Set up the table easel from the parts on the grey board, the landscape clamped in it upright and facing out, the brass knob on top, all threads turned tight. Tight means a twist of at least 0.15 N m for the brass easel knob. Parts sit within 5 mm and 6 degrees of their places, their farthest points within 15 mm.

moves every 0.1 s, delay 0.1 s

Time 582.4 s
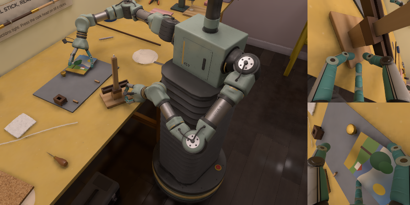C546 R384721543481582446527557577142t500418646i571540645m431539646e462663598 L463724481438557554457418538024t500520647i517490646m483490646e539708393

Rm511496501
Ri491498502m515496502
Rm520495503
Rm522495504
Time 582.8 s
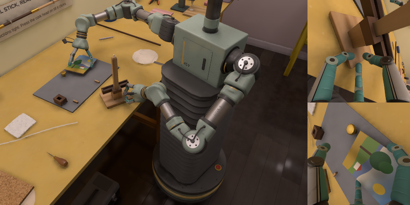C546 R384721543481582446527558577142t500418646i571539644m433537645e462663598 L463724481438557554457418538024t500520647i517490646m483490646e539708393

Li502497502
hold
hold
R502491500
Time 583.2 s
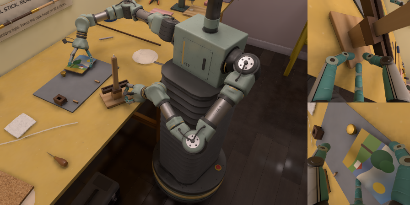C546 R384721543481582446527558577142t500418646i575540642m437534646e462663598 L463724481438557554457418538024t500520647i517490647m483490646e539708393

R502483500
R502470500e500500500
R502463500e498500499
R501468500
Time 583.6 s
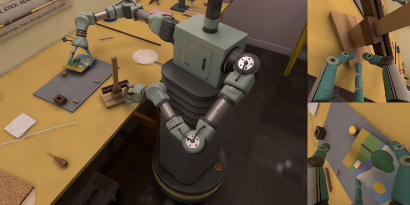C546 R384717543481582446527557577142t500418646i575540642m438534646e462663598 L463724481438557554457418538024t500520647i517490647m483490647e539708393

R501479500
hold
hold
R502497499
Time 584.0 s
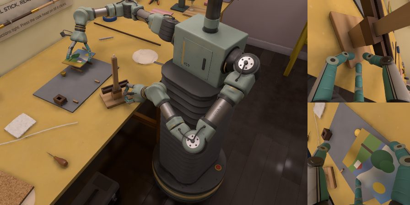C546 R384710543481582446527557577142t500418646i575540642m438534647e462663598 L463724481438557554457418538024t500520647i517490647m483490647e539708393

hold
Lm499496502
R502497499 Li502496501
R505490497499502498500
R509483493498505495500
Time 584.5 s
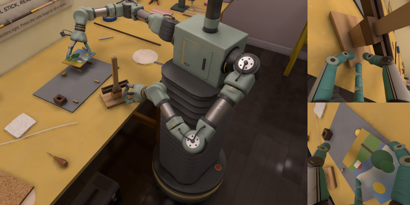C546 R384709543481582446527558577142t500418646i575540642m438534647e462663598 L463724481438557554457418538024t500520647i517490647m483490647e539708393

R519476484496511488500
R529473476494517482500 Lm498495501
R537471469493523475500
R541472466492528469500
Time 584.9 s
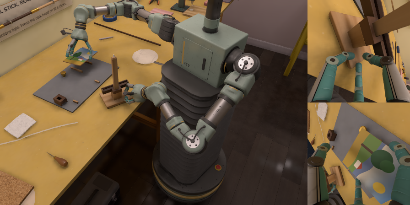C546 R388704539484582444539557572142t500418646i575540642m438534647e463662599 L463724481438557554457418538024t500520647i518490647m483490647e539708393

R542473465492530465500e499501499
R540475466492532463500 Lm498495501
R538476467493532463500
R537477469495532462500
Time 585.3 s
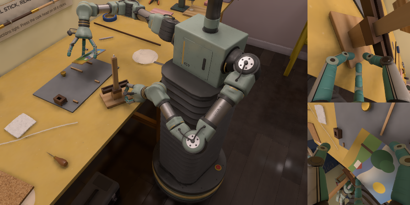C546 R401696528494580441576542550142t500418646i575540642m438534647e464662599 L463724481438557554457418538024t500520647i517490647m483490647e539708393

R536478470496532462500 Lm498495501
R535478470498531461500
R535479470499531460500 Li501497501
R535479470500530460500
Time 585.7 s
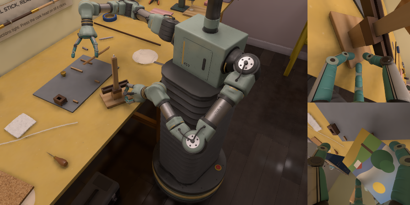C546 R412689519505578437598508518142t500418646i575540642m438534647e462662598 L463724481438557554457418538024t500520647i517490647m483490647e539708393

R536479470502530460500
R536479469503529460500
R537481467505529459500
R539484464506528459500
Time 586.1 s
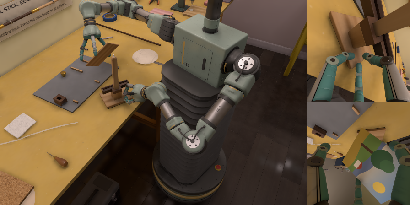C546 R423683509517574435593467486142t500418646i575540642m438534647e460660596 L463724481438557554457418538024t500520647i517490647m483490647e539708393

R540492460507527459500
R540500456508526460500
R535512457508523465500 Li502496501
R529521460507519471500
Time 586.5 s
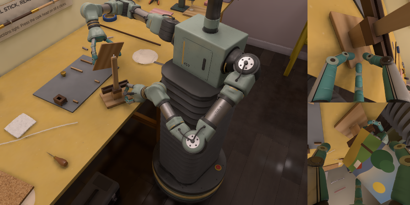C546 R435680498528569433563434459142t500418646i575540642m438534647e456658593 L463724481438557554457418538024t500520647i517490647m483490647e539708393

R522524468505513480500
R517522475 Lm499495501
R511514484
hold
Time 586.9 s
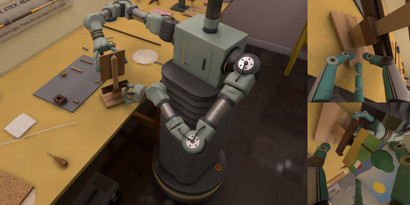C546 R442687486534565432537424446142t500418646i575540642m438534647e452657590 L463724481438557554457418538024t500520647i517490646m483490647e539708393

hold
R502500499
hold
hold
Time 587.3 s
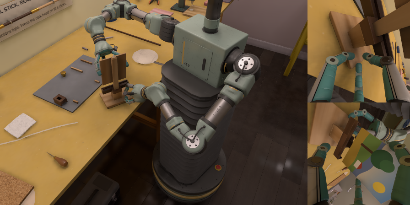C546 R444689484534565432535424445142t500418646i575540642m438534647e451657589 L463724481438557554457418538024t500520647i517490647m483490647e539708393

R503503497499500500500
R504507495499501499500
R504510495
R503510497
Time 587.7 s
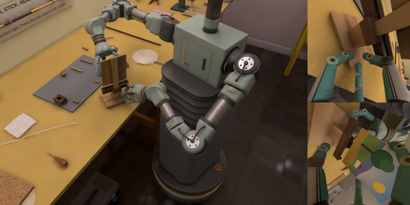C546 R444691483535564432535424446142t500418646i575540642m438534647e451657588 L463724481438557554457418538024t500520647i517490647m483490647e539708393

R501510499499500500500
R501510501
R500510502
R501508502
